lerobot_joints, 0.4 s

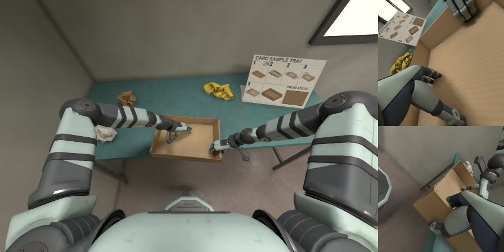R joints 113 32 12 110 -15 -14 -105, 399 -152 818, 0 5 -100, 9 99 5, 23, tips 13 22 104, 17 58 105, 3 58 105, -11 57 102. L joints 98 21 42 89 6 -2 -80, 516 36 811, 2 -2 -100, -46 89 -3, 81, tips 14 14 102, 17 -87 105, 4 -94 103, -10 -90 103. Torso joints 743. Base. Head 0 55. Camera 122 -1 1466, 57 0 -82, 0 -100 0
{"right_j1.pos": 112.9, "right_j2.pos": 31.5, "right_j3.pos": 12.1, "right_j4.pos": 109.9, "right_j5.pos": -15.2, "right_j6.pos": -14.0, "right_j7.pos": -105.2, "right_grip.pos": 29, "right_thumb_x.pos": 12.9, "right_thumb_y.pos": 22.4, "right_thumb_z.pos": 103.7, "right_index_x.pos": 17.5, "right_index_y.pos": 58.0, "right_index_z.pos": 104.9, "right_middle_x.pos": 3.4, "right_middle_y.pos": 58.5, "right_middle_z.pos": 104.6, "right_ring_x.pos": -10.6, "right_ring_y.pos": 57.5, "right_ring_z.pos": 101.8, "left_j1.pos": 97.9, "left_j2.pos": 20.6, "left_j3.pos": 41.6, "left_j4.pos": 89.4, "left_j5.pos": 6.2, "left_j6.pos": -1.9, "left_j7.pos": -80.4, "left_grip.pos": 100, "left_thumb_x.pos": 14.0, "left_thumb_y.pos": 14.1, "left_thumb_z.pos": 101.9, "left_index_x.pos": 17.3, "left_index_y.pos": -87.0, "left_index_z.pos": 104.6, "left_middle_x.pos": 3.6, "left_middle_y.pos": -94.0, "left_middle_z.pos": 103.4, "left_ring_x.pos": -10.2, "left_ring_y.pos": -89.9, "left_ring_z.pos": 102.5, "t1.pos": 743.1, "forward.pos": 0.0, "left.pos": 0.0, "turn_left.pos": 0.0, "pan.pos": 0.0, "tilt.pos": 54.9}

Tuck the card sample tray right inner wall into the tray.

{"right_j1.pos": 110.3, "right_j2.pos": 35.4, "right_j3.pos": 12.3, "right_j4.pos": 107.6, "right_j5.pos": -19.8, "right_j6.pos": -17.9, "right_j7.pos": -107.5, "right_grip.pos": 8, "right_thumb_x.pos": 14.9, "right_thumb_y.pos": 42.1, "right_thumb_z.pos": 97.7, "right_index_x.pos": 17.3, "right_index_y.pos": 45.4, "right_index_z.pos": 101.4, "right_middle_x.pos": 3.3, "right_middle_y.pos": 52.2, "right_middle_z.pos": 102.3, "right_ring_x.pos": -10.6, "right_ring_y.pos": 52.8, "right_ring_z.pos": 100.7, "left_j1.pos": 96.4, "left_j2.pos": 20.0, "left_j3.pos": 41.1, "left_j4.pos": 87.9, "left_j5.pos": 6.3, "left_j6.pos": -2.6, "left_j7.pos": -80.7, "left_grip.pos": 96, "left_thumb_x.pos": 12.9, "left_thumb_y.pos": 6.8, "left_thumb_z.pos": 104.0, "left_index_x.pos": 17.3, "left_index_y.pos": -86.0, "left_index_z.pos": 104.9, "left_middle_x.pos": 3.4, "left_middle_y.pos": -88.7, "left_middle_z.pos": 105.5, "left_ring_x.pos": -10.2, "left_ring_y.pos": -89.9, "left_ring_z.pos": 102.5, "t1.pos": 742.3, "forward.pos": 0.1, "left.pos": -0.1, "turn_left.pos": 0.0, "pan.pos": 0.0, "tilt.pos": 54.9}
